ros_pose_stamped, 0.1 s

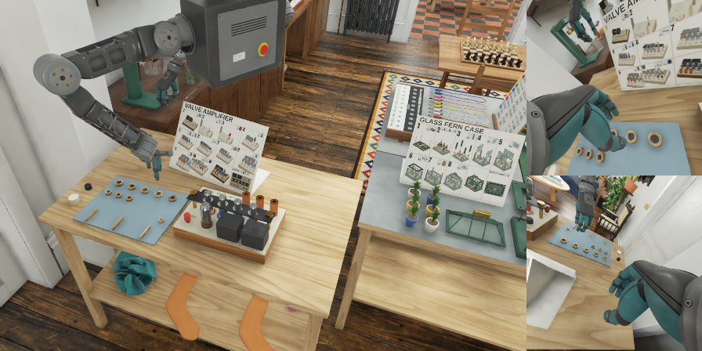R 378 76 1054, 0 -1 -100, -17 99 -1, 34, tips 15 22 125, 24 72 126, 7 71 126, -10 40 66. L 74 327 959, -1 0 -100, -87 50 1, 42, tips 15 -18 124, 24 -75 126, 6 -75 125, -10 -40 66. Base. Camera -1074 827 1936, 57 -53 -63, -66 -75 3
right_pose: {position: {x: 0.3780, y: 0.0763, z: 1.0540}, orientation: {x: -0.086, y: 0.996, z: -0.004, w: 0.000}}
right_gripper: {position: 0.0340}
right_thumb: {thumb_x: 0.0147, thumb_y: 0.0225, thumb_z: 0.1245}
right_index: {index_x: 0.0239, index_y: 0.0716, index_z: 0.1258}
right_middle: {middle_x: 0.0065, middle_y: 0.0714, middle_z: 0.1256}
right_ring: {ring_x: -0.0098, ring_y: 0.0401, ring_z: 0.0655}
left_pose: {position: {x: 0.0738, y: 0.3266, z: 0.9595}, orientation: {x: 0.502, y: -0.865, z: -0.005, w: 0.003}}
left_gripper: {position: 0.0419}
left_thumb: {thumb_x: 0.0151, thumb_y: -0.0185, thumb_z: 0.1245}
left_index: {index_x: 0.0239, index_y: -0.0754, index_z: 0.1256}
left_middle: {middle_x: 0.0060, middle_y: -0.0754, middle_z: 0.1253}
left_ring: {ring_x: -0.0104, ring_y: -0.0400, ring_z: 0.0657}
base: {forward: 0.0000, left: 0.0000, turn_left: 0.000}

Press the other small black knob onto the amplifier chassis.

right_thumb: {thumb_x: 0.0143, thumb_y: 0.0219, thumb_z: 0.1245}
right_index: {index_x: 0.0238, index_y: 0.0718, index_z: 0.1257}
right_middle: {middle_x: 0.0066, middle_y: 0.0715, middle_z: 0.1256}
right_ring: {ring_x: -0.0098, ring_y: 0.0405, ring_z: 0.0655}
left_pose: {position: {x: 0.1221, y: 0.3664, z: 0.9435}, orientation: {x: 0.582, y: -0.813, z: -0.008, w: -0.001}}
left_gripper: {position: 0.0426}
left_thumb: {thumb_x: 0.0152, thumb_y: -0.0179, thumb_z: 0.1245}
left_index: {index_x: 0.0238, index_y: -0.0757, index_z: 0.1255}
left_middle: {middle_x: 0.0060, middle_y: -0.0755, middle_z: 0.1253}
left_ring: {ring_x: -0.0104, ring_y: -0.0408, ring_z: 0.0653}
